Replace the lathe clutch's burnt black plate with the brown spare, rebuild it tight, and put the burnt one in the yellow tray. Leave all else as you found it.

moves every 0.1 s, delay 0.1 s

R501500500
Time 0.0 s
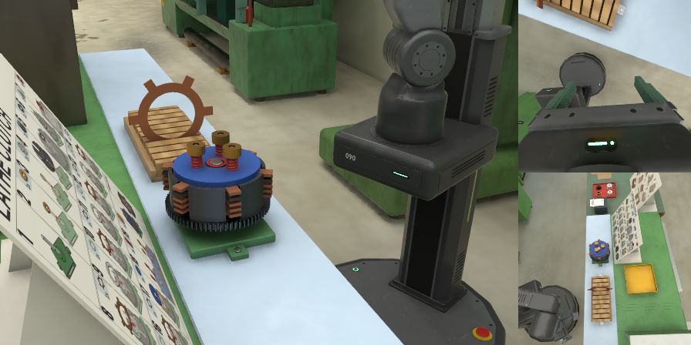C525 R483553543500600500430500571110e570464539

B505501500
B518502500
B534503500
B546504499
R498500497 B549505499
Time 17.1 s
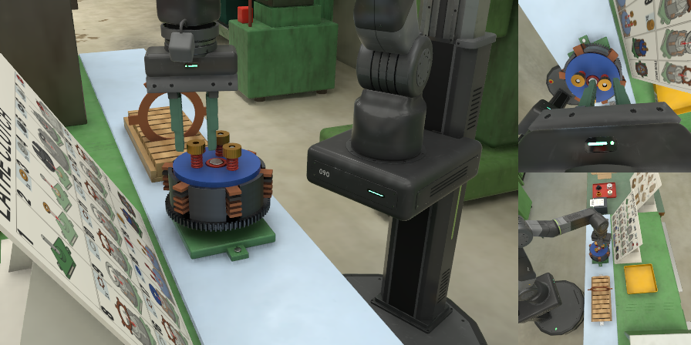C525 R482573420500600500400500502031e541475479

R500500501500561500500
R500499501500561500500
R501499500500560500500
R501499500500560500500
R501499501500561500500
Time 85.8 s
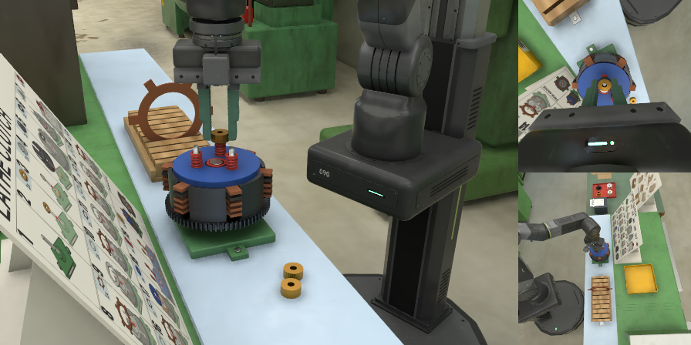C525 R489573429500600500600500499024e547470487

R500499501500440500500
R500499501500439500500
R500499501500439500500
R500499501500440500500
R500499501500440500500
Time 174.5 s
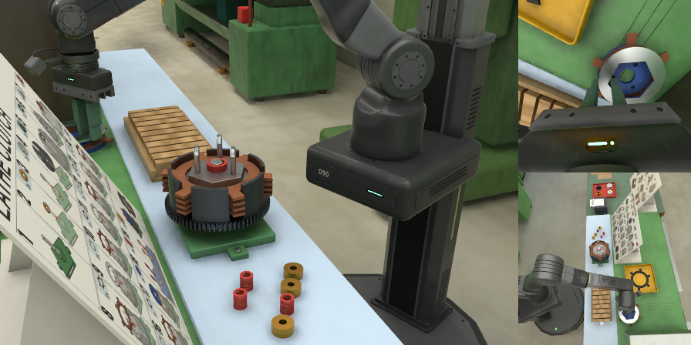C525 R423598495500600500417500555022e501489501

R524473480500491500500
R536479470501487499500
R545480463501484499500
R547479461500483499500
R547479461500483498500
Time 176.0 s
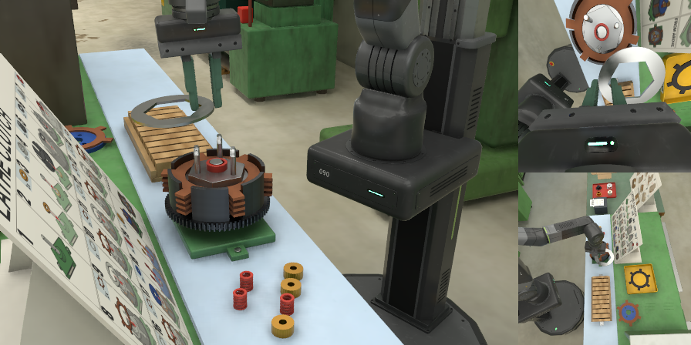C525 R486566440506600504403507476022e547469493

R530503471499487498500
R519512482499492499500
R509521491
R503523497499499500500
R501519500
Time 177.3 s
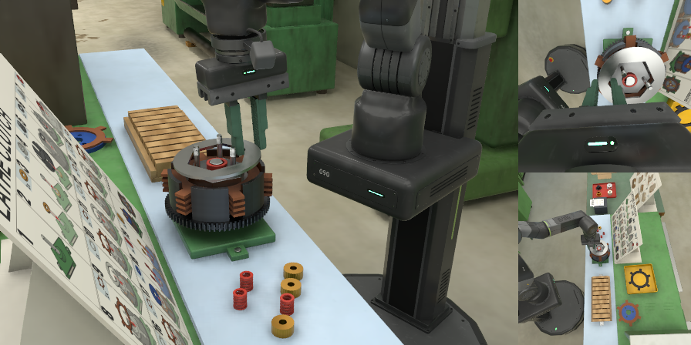C525 R499577427508600504410509458022e548471484

hold
hold
R500500501
R500502502
R500504502
R500504501
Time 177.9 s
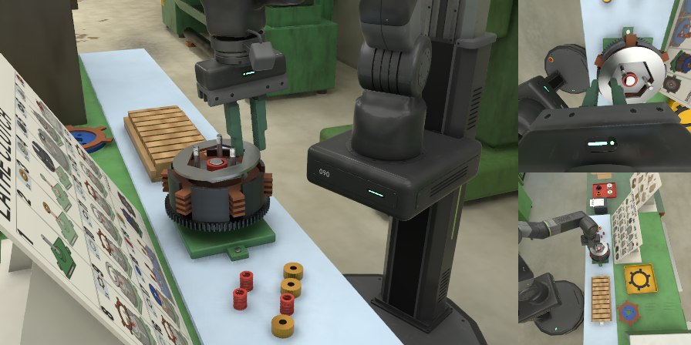C525 R499577427508600504410509458022e548471484

R500504501
R501504501
R501504501
hold
R501501501500500500510
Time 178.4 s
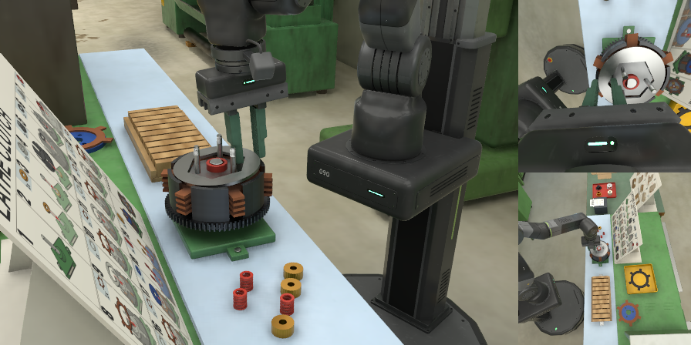C525 R499580428508600504410509458022e547472483

R501500501500501500507
hold
hold
hold
hold
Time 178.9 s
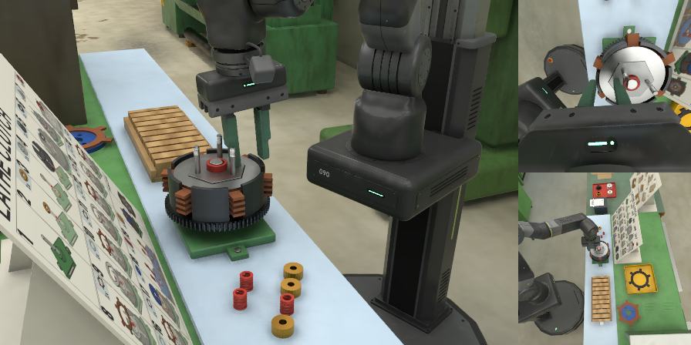C525 R499581428508600504410509458029e547472483

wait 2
R500487501
R500475502
R498470504
R494473507500502501496
R483482516501507501500
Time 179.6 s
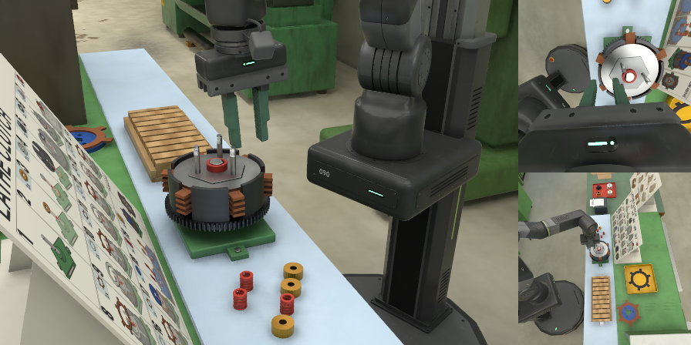C525 R499574428508600504409509458029e549470486

R471493527501512501500
R460501536501515501500
R454505541500518502500
R452511543500519503500
R453515543501518503500
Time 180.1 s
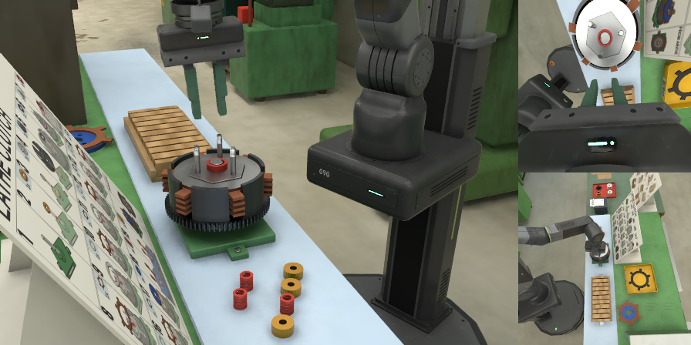C525 R482569443507600503402507480025e544470492

R454518542501518502500
R454519542501518502500
R454519542501519502500
R454519542500519503500
R454519542500518503500
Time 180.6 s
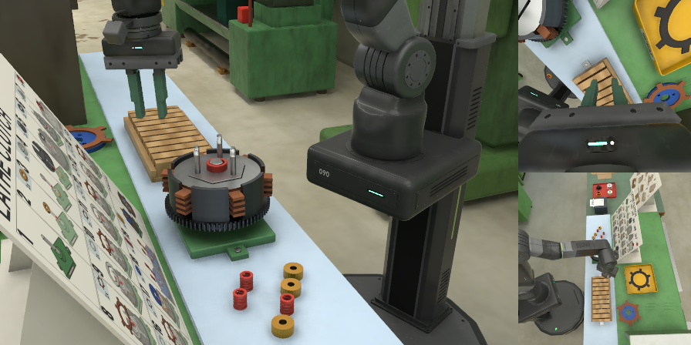C525 R457578465504600502401504514025e529474494

R454519542500518502500
R454519541500518502500
R456519540500518502500
R463520534500515502500
R471522525500511502500
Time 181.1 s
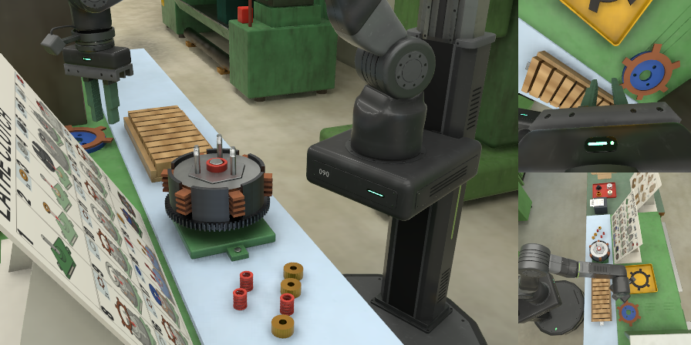C525 R432589487502600500411502546025e510483499

R484521514500506502500
R495517506500503501500
R500509501
hold
hold
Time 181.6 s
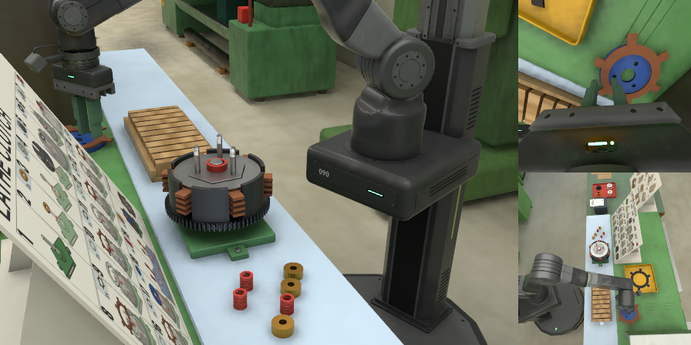C525 R424598495500600500417500556025e501489501

hold
hold
hold
R502499499
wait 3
R500508500
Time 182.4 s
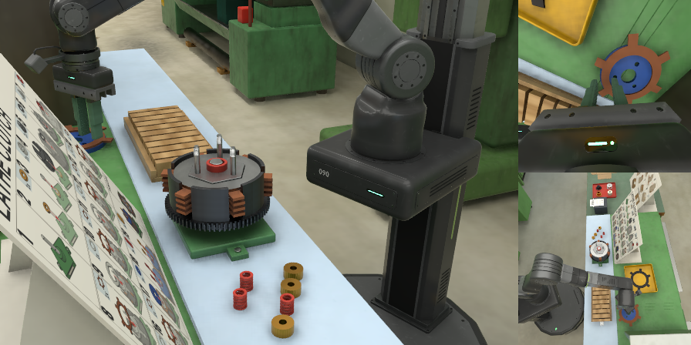C525 R424599494500600500417500556025e501489501

R500515501
R500513501
R501504501
hold
hold
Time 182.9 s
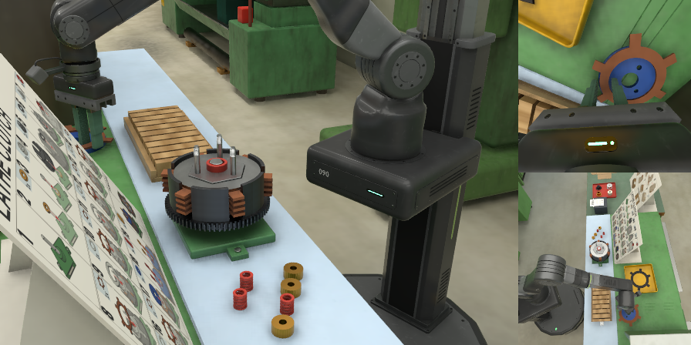C525 R424604495500600500417500556025e499491500

R501499499500500500475
hold
R501500500
hold
hold
hold
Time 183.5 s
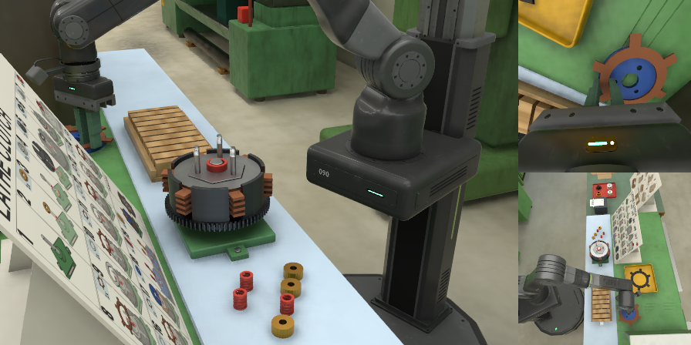C525 R423604495500600500417500556017e499491500

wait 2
R501487500
R502474499
R505465497500499501500
R510466492500497501500
R523472481501492500500
R536478470501487499500
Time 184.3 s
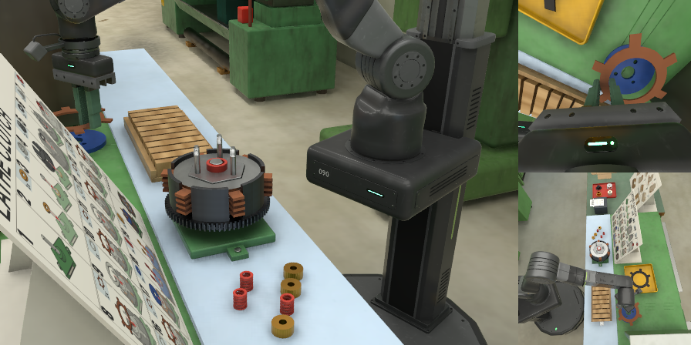C525 R425592493500600499416500555017e505486501

R545479463500484499500
R548478462500483499500
R548478461500482499500
R547479461500482499500
R547478461500483499500
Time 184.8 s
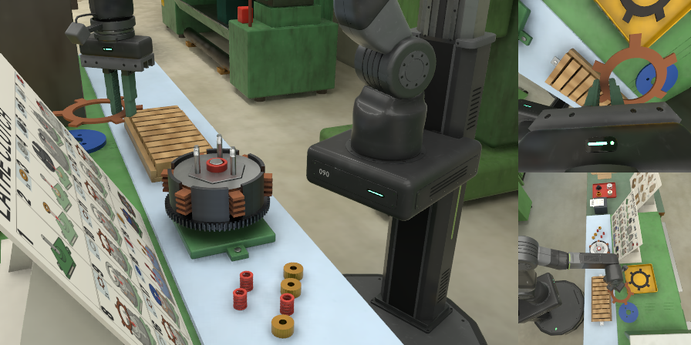C525 R447580474501600501404501528017e524475497

R547478460500483499500
R546478460500482499500
R546479461499482499500
R546483461499482498500
R545488460499482498500
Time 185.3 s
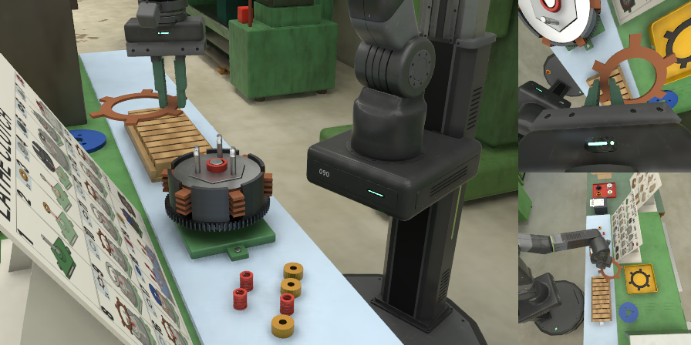C525 R472570453502600502400503496017e541469495

R544493459499482499500
R543497460499483499500
R538500465499485499500
R530503472499487499500
R519513483499492499500
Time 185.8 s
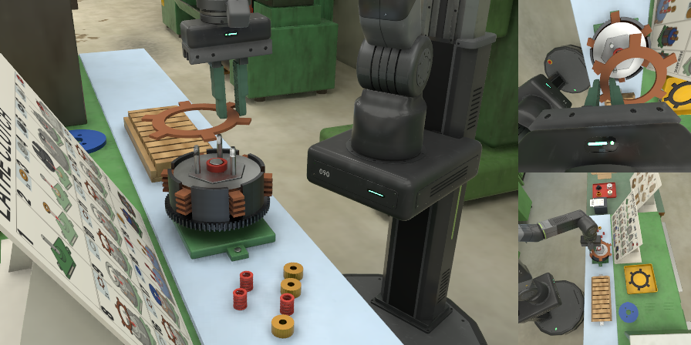C525 R495567432504600502406505465017e550468491

R509522492500497500500
R502524498500499500500
R500519500
R500511501
hold
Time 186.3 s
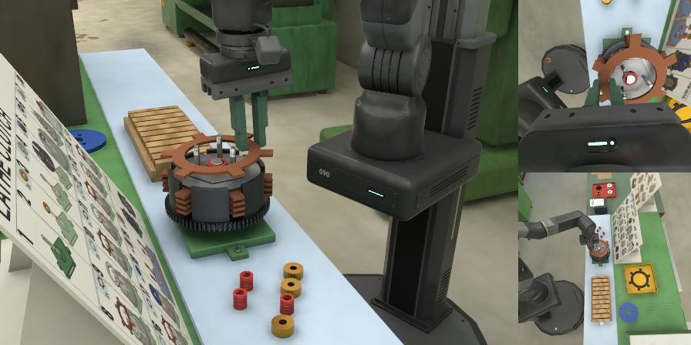C525 R500576427505600502410506458017e549470486

hold
hold
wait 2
R500499502
R499499502
hold
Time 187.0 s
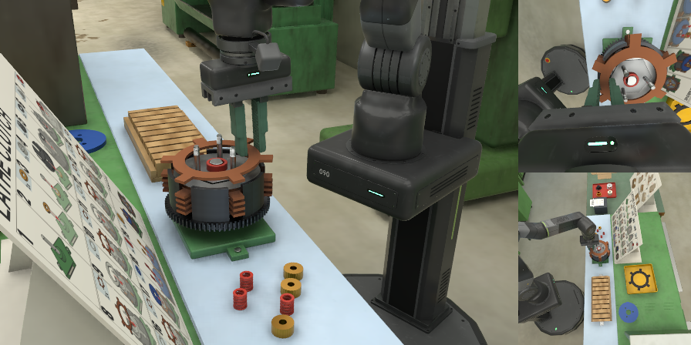C525 R500578428505600502410506458017e549470485

hold
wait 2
R501501500
R501503500
R501504501
R500503501
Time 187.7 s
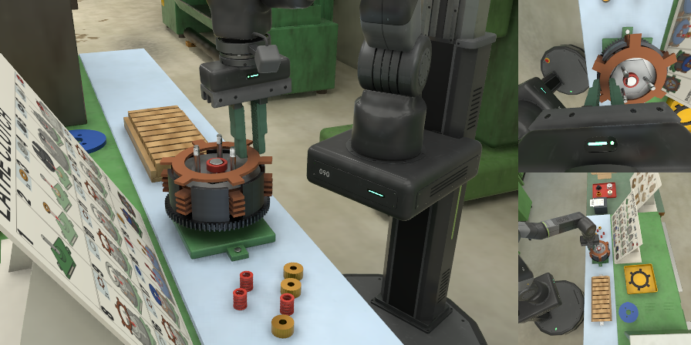C525 R499579427505600502410505458017e549471485

R500503501
R500502501
R500501501
R500501501500500500510
R501501501500500500507
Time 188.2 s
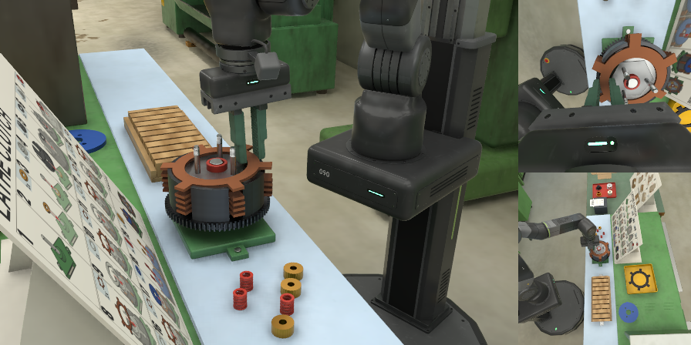C525 R499580428505600502410506458017e548471484

hold
hold
R500499501
hold
hold
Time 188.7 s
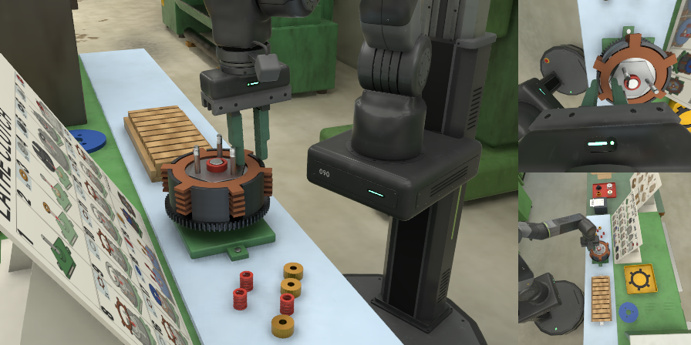C525 R499581428505600502410506458024e548471484

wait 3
R501486501
R500473501
R497469504499503500500
R491474508500507500531
R478484517501515501500
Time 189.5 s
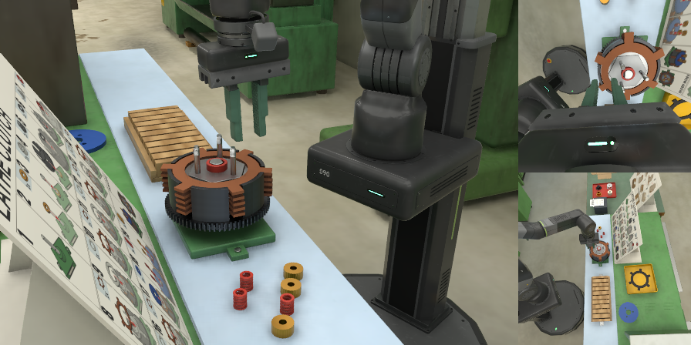C525 R498571428505600501408505460024e550469488

R465495527501524501500
R454502535501532501500
R447505540501537502500
R445511542501538502500
R446516542502538502500
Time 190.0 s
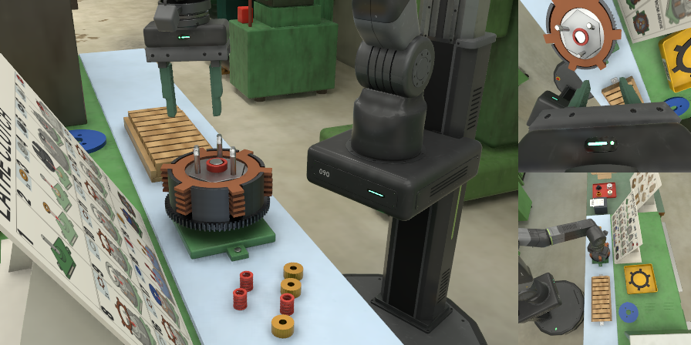C525 R476570445504600501401504512055e543470492

R446519541502538502500
R446519541501538502500
R446519541501537502500
R446519541501537502500
R446519541501538502500
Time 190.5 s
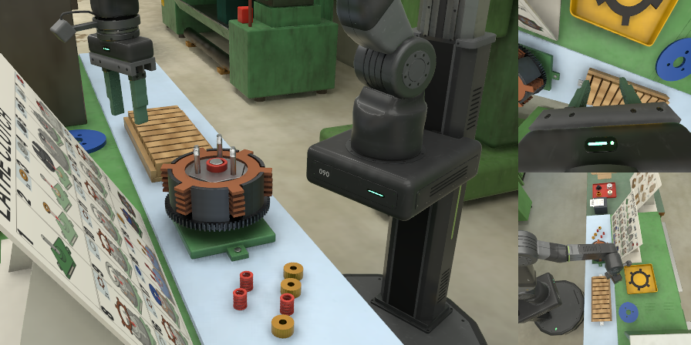C525 R450579465503600501427501569055e525476493

R446519541500538502500
R447519540500537502500
R450519537500535502500
R459521531500529501500
R470522523500521501500
